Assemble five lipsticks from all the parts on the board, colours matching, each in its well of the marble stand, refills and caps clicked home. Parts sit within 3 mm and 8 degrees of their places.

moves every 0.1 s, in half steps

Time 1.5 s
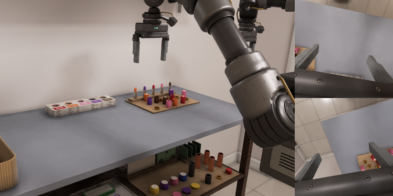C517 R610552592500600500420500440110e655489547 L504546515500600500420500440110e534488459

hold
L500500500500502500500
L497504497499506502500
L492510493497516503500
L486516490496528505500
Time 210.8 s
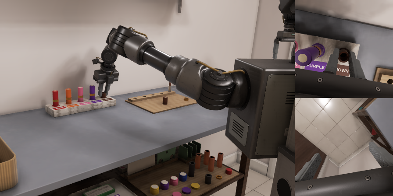C517 R672552618500600500401500483110e692489558 L451604602482596523579500561023e481531527

L500508500
hold
hold
hold
L500502500500500500515
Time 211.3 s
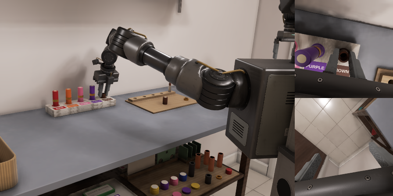C517 R672552618500600500401500483110e692489558 L451605602482596523579500561023e481532527

hold
hold
hold
hold
L500492500
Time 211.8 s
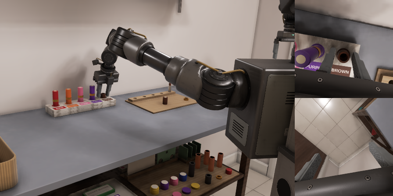C517 R672552618500600500401500483110e692489558 L451605602482596523579500561038e481533527

L502484501
L506462502
L515440507500500500494
L537430522502502501500
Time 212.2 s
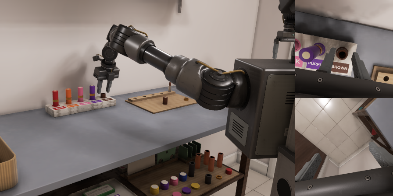C517 R672552618500600500401500483110e692489558 L452599602482596523579500561038e482529528

L562434536505504504500
L585454549505508504500
L594476556507508504500
L601494560507508504500
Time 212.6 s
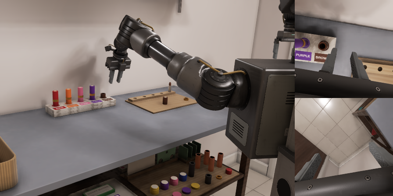C517 R672552618500600500401500483110e692489558 L466589611481594527582500558032e488524532

L601500560507508504500
L601500560507508504500
L601498560507508504500
L601500560507508504500
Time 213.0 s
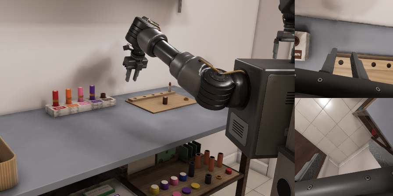C517 R672552618500600500401500483110e692489558 L483589621479592532584500554032e497523539

L601500560508508502500e562496542
L599500560508508502500
L599498560507508504500
L601500558507508504500
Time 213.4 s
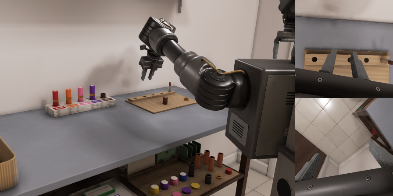C517 R672552618500600500401500483110e692489558 L502589633479590537587499550032e510523548

L603500561507508504500
L601500560507508504500
L599500560507508504500
L589502552505506504500
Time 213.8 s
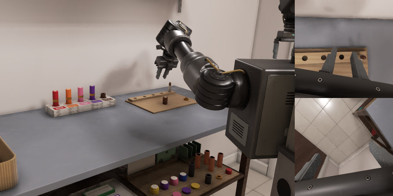C517 R672552618500600500401500483110e692489558 L522589645479588542589500545032e528526556

L576504544506504502500
L548512527
L523518513
L505514506
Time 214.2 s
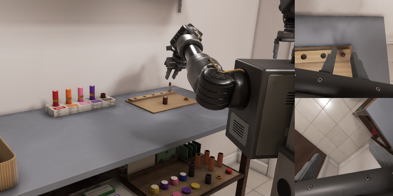C517 R672552618500600500401500483110e692489558 L535591652479587545590500543032e540531560

hold
hold
hold
hold
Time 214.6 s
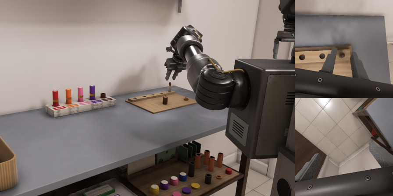C517 R672552618500600500401500483110e692489558 L535592653479586545590500543032e541531560

L500512500
L500528500
L500544500
L498548501
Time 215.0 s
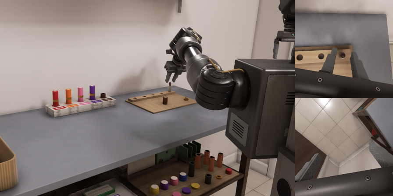C517 R672552618500600500401500483110e692489558 L535597653479586546590500543032e539534561

L500542500
L500528500
hold
hold
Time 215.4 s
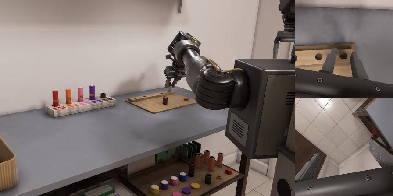C517 R672552618500600500401500483110e692489558 L535603653479586545590500543032e538537561

L500500500
L500500500500500500468
hold
hold
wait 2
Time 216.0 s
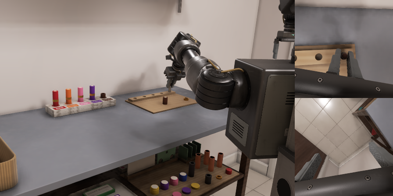C517 R672552618500600500401500483110e692489558 L535603653479586545590500543015e538537561

hold
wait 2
L500482500
L497466497
L476448484
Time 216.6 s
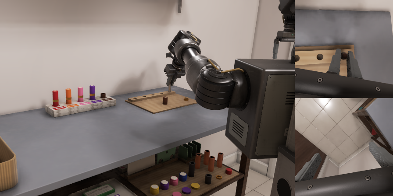C517 R672552618500600500401500483110e692489558 L535599652479586545590500543015e538535561

L451444468
L422456453
L405476442
L397490435498498499500e383470445
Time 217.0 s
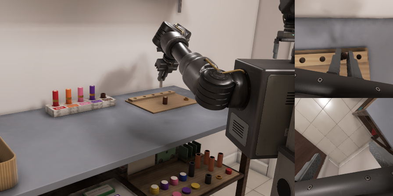C517 R672552618500600500401500483110e692489558 L520592643478586546590500543015e521527554

L398492435e394476443
L398492435e401484440
L398492435500498500500e407488436
L398492435
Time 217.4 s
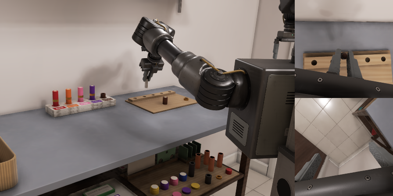C517 R672552618500600500401500483110e692489558 L503590632478586545590500544015e501523543

L397492435500498500500
L397494435
L398492435498498499500
L398492435
